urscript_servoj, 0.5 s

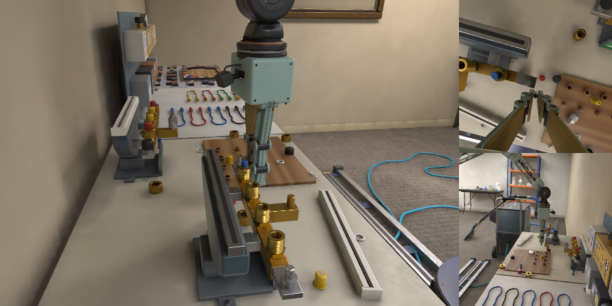R joints -4 60 77 0 43 -4, 965 63 73, 0 0 -100, 13 -99 0, 11. Torso joints 191. Base. Camera 1117 659 379, -15 -91 -39, -99 16 1
servoj([-0.0677, 1.0458, 1.3509, -0.0020, 0.7425, -0.0623])
rq_move(239)
set_torso([0.191])
set_base([0.000, 0.000, 0.0000])

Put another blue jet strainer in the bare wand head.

servoj([-0.0893, 0.9431, 1.3106, -0.0019, 0.8891, 0.0192])
rq_move(241)
set_base([0.000, 0.000, 0.0001])
